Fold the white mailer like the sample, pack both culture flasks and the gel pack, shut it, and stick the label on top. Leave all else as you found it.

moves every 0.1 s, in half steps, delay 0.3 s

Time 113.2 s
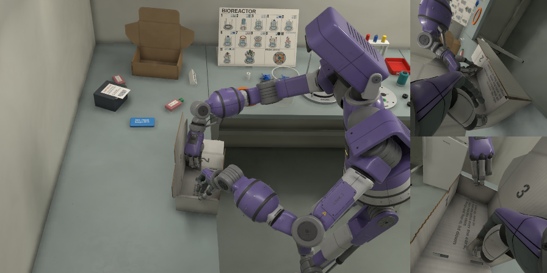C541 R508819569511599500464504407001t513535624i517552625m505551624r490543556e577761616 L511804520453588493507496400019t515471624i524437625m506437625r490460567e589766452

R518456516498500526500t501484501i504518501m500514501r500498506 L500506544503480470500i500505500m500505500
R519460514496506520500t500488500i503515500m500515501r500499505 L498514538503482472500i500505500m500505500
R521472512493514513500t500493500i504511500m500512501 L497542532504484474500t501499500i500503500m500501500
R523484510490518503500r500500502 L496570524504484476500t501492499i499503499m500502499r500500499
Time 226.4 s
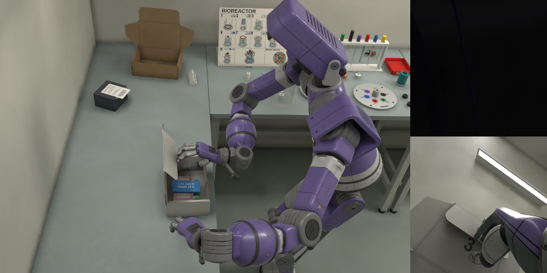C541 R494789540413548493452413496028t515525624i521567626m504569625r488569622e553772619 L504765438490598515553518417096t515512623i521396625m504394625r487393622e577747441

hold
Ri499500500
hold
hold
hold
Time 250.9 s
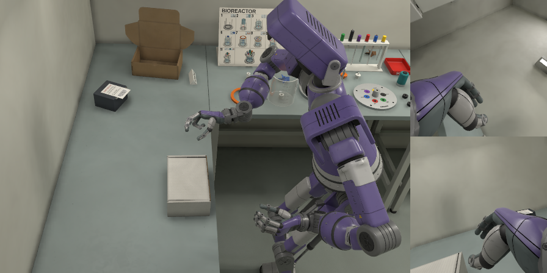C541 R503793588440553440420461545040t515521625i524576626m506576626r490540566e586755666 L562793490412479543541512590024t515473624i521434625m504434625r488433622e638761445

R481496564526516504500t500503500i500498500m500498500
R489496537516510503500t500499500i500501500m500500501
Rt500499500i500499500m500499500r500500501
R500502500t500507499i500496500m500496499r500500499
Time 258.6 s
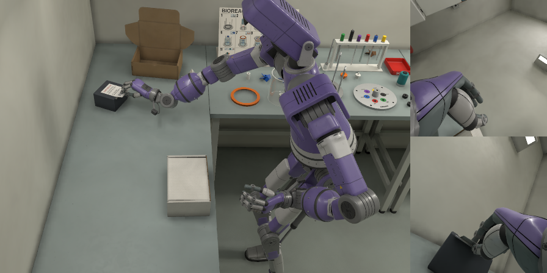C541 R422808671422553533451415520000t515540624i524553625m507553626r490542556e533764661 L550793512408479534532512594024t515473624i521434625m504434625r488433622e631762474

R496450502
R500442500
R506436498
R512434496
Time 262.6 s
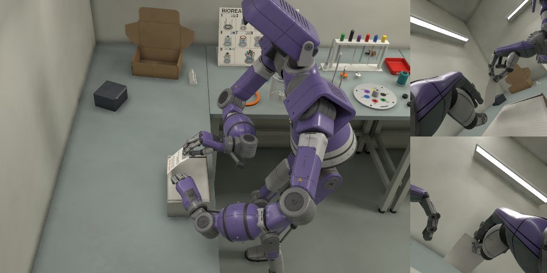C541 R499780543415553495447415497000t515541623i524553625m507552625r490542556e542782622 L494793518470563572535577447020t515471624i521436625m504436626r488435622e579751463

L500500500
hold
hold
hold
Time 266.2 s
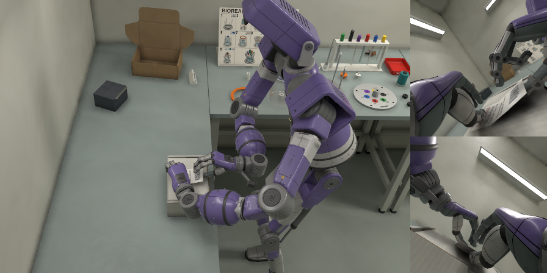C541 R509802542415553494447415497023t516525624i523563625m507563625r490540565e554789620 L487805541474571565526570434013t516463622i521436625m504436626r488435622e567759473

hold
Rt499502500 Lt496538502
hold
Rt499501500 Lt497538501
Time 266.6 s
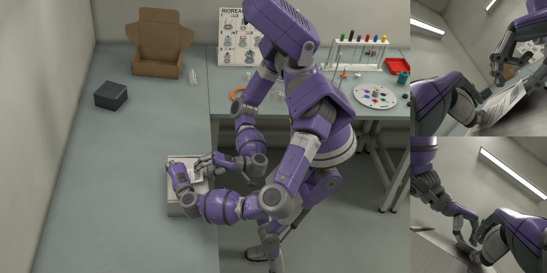C541 R509801542415553494447415497021t515527625i523563625m507563625r490540566e554789620 L487805541474571565526570434014t516465623i521436625m504436626r488435622e566759473

R496500498 Lt497538501
R494500498
hold
Rt499500499
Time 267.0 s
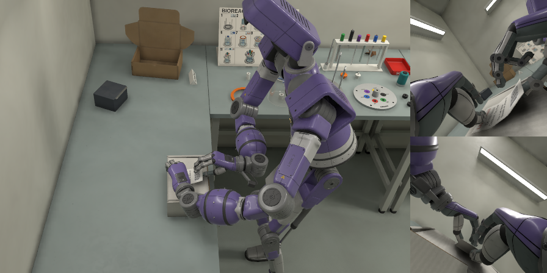C541 R509801542415553494447415497019t515529625i523563625m507563625r490540566e554789620 L487804541474571566526570434015t516466623i521436625m504436626r488435622e566759473

R498502498
hold
hold
R502500500
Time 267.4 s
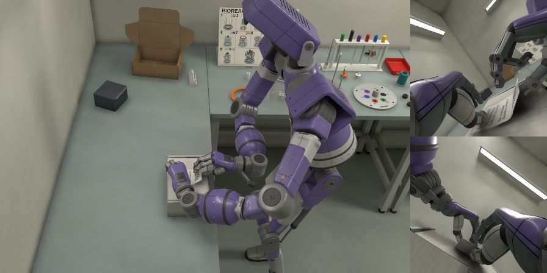C541 R509801542415553494447415497018t515530625i523563625m507563625r490540566e554789620 L487804541474571566526570434015t516466623i521436625m504436626r488435622e566759473

R506500500
R508500500t500499501
R510500498
R514500498
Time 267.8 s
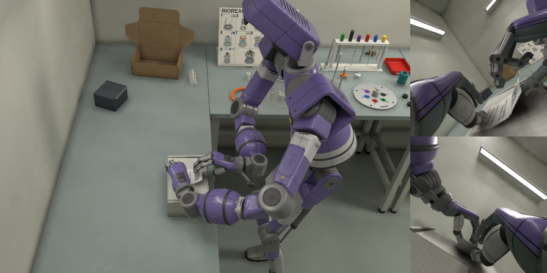C541 R509801541415553494447415497018t514530624i523563625m507563625r490540566e554789620 L487804541474571565526570434015t516466623i521436625m504436626r488435622e566759473

R516500500t500501500e516506502
R514500500t500502500e522510502
R514500500e522510502
R510500498
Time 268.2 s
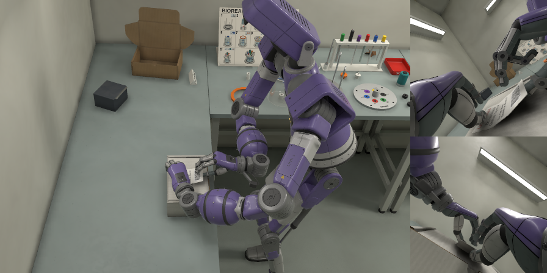C541 R511802542415553494447415497020t515529625i523563625m507563625r490540566e556790620 L487804541474571565526570434015t516466623i521436625m504436626r488435622e566759473

hold
hold
hold
R502502500
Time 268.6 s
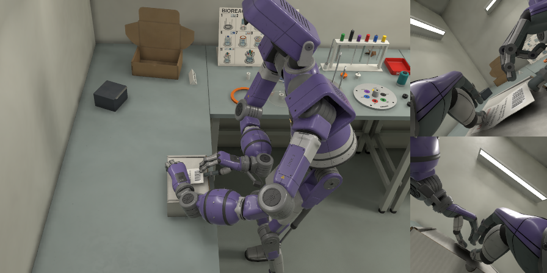C541 R514801542415553494447415497018t515530625i523563625m507563625r490540566e559791620 L487804542474571565526570434016t516466623i521436625m504436626r488435622e566759473

R506502500
R510502500
R516500502 L502520494
R530494516e532510520 L502500494
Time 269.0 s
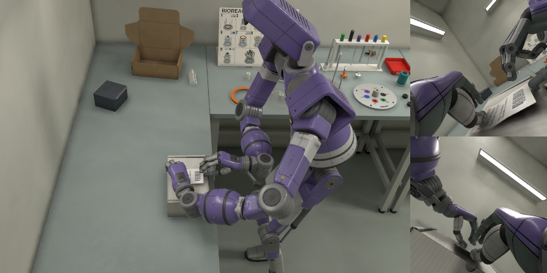C541 R515801542415553494447415497018t515531625i523563625m507563625r490540566e560791620 L487804542474571566526570434016t516466623i521436625m504436626r488435622e566759473

R544486534500498500500e540514540 L508480496t497538501
R542478550 L538482502498498498500
R532474560e500498556 L566502508t498523499
R520470568e488490564 L554528508500498500500t501514500
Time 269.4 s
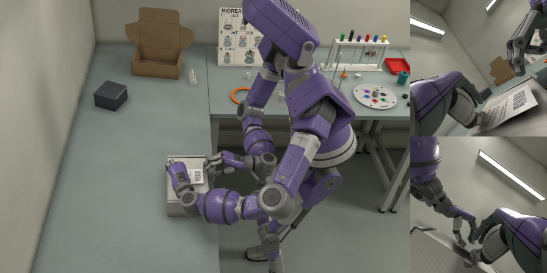C541 R519801543415553494447415497018t515531625i523563625m507563625r490540566e563793622 L487803542474571565526570434020t515471624i521436625m504436626r488435622e567758472

R512470574e490488570 L526548502t504509500
R507470578e496488572 L508548502t506508501
R505468578e497484572 L504536508t508511502
R505466580 L502504508t508517503
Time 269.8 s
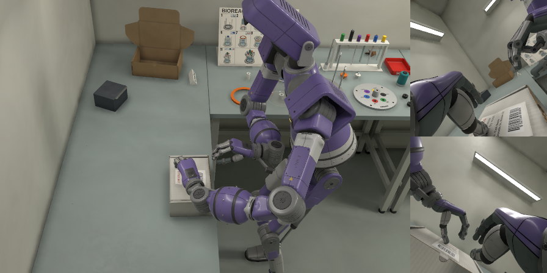C541 R526795556415553493447415496018t515531625i523563625m507563625r490540566e565793634 L496801543473572564527570434035t509485625i521436625m504436626r488435622e574756467

R506468572e512480570 L508482508t508518502
R504480542e514488544 L542484508t510515501
R502494516 L572498504t507509500
R502500500 L558526502t505502500
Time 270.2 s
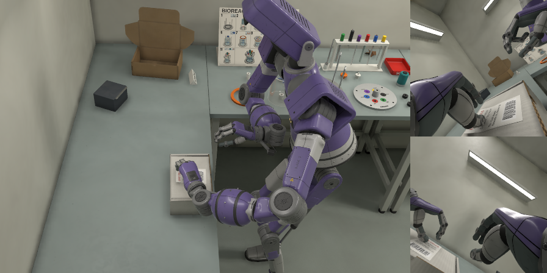C541 R528788573416553493447415496018t515531625i523563625m507563625r490540566e564789650 L497803542473572564527569433022t510473625i521436625m504436626r488435622e575757467

L524546500t504499500
L506542502t503501501
L502524504t501508502
L502486504t500514503
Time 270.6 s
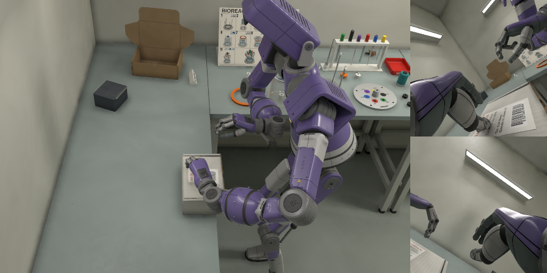C541 R529785578415553493447415496018t515531625i523563625m507563625r490540566e566787656 L507802543473572564527570433028t517479625i521436625m504436626r488435622e582755464

L504454496t499516503
L508438478t498512502
L518440460t497498500
L526454444t497493499
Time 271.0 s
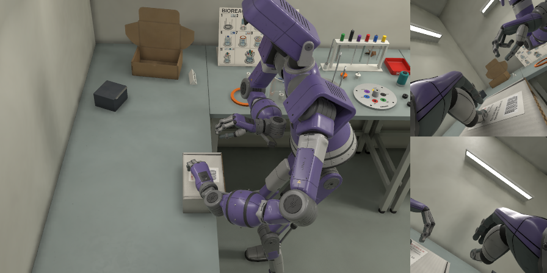C541 R529786578415553494447415496018t515531625i523563625m507563625r490540566e566788656 L507804543474572564527569433018t519469624i521436625m504436626r488435622e582755464

L530464432t498492499
L532468428t499495499
L534466424
L532468426
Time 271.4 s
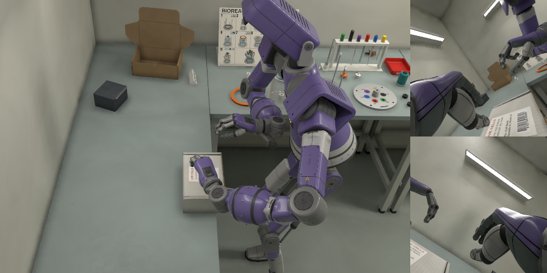C541 R529785578415553494447415496018t515531625i523563625m507563625r490540566e566788656 L511792536473572564527569433025t516476626i521436625m504436626r488435622e588745458

L530472432
L518482460
L506494484
hold
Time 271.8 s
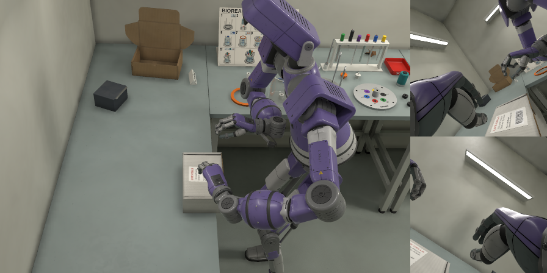C541 R529786578415553493447415496018t515531625i523563625m507563625r490540566e566788656 L518785520473572564527570433020t515471625i521436625m504436626r488435622e597734454

hold
hold
hold
hold
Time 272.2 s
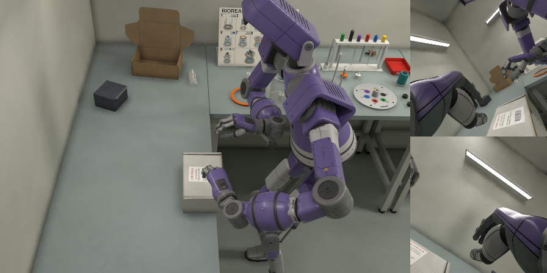C541 R529786578415553494447415496018t515531625i523563625m507563625r490540566e566788656 L520782514473572564527570434020t515471625i521436625m504436626r488435622e599730453

R502502500 L500502500
hold
R502500500 L502502500
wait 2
Rt500495500i500505500m499505500 L518514532t500505500i500495500m500495500r500495500
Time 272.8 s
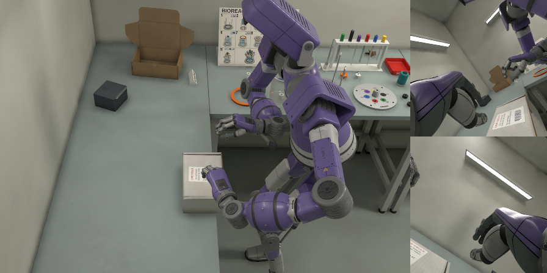C541 R529786578415553494447415496018t515531625i523563625m507563625r490540566e566788656 L520782514473572564527570434020t515471625i521436625m504436626r488435622e599730453

Rt500489500i500511500m499511500 L536528564500502500500t500510500i500489500m500489500r500490500
Rt500485500i500515500m500515500 L546534576500504500500t500510500r500490500
Rt500484500i500516500m500516500 L546532576r500494500
L544532574500502500500
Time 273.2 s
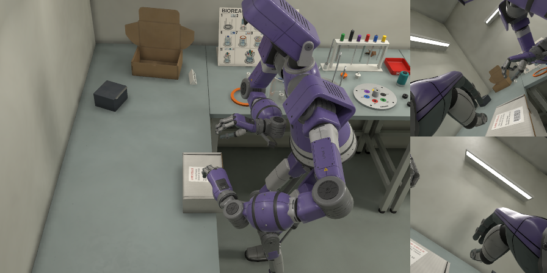C541 R529786578415553494447415496020t515530625i523564625m507564625r490540566e566788656 L522784517474572564527570434022t515472625i521435625m504435626r488434622e599730453

L542536574500504500500
L534546566
L522554558
L512564548
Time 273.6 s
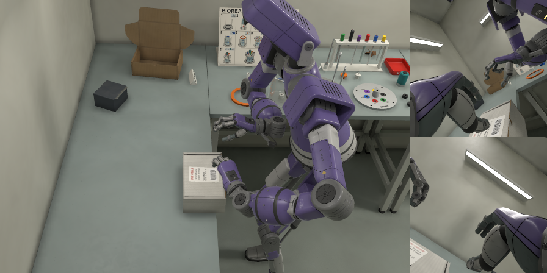C541 R529786578415553494447415496056t515512625i523583625m506583625r490540566e566788656 L531791533475572565526570433041t515481625i521425625m504425626r488424622e600734454

L500564538e478556522
L482548524
L466524508
L458510500
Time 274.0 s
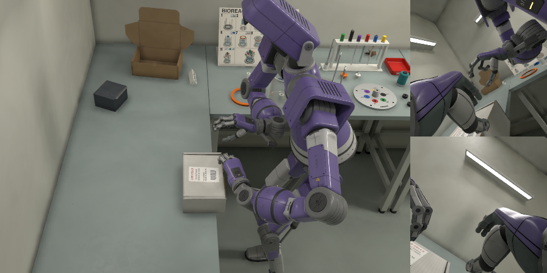C541 R529786578415553494447415496059t515510625i523584625m506584625r490540566e566788656 L537802546476572565525570433042t515482625i521425625m504425626r488424622e598745457

L454502498
L450500498
L448500498
L450500498t497500500
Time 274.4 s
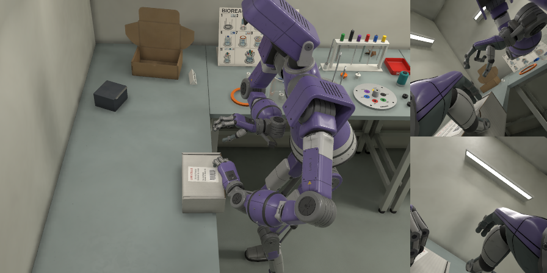C541 R529786578415553494447415496060t515510625i523584625m506584625r490540566e566788656 L530809549476572565525570433042t517481625i521425625m504425626r488424622e591753461

L456496498t496500500
L478478500t496500499
L500456500t496500499
L498448498
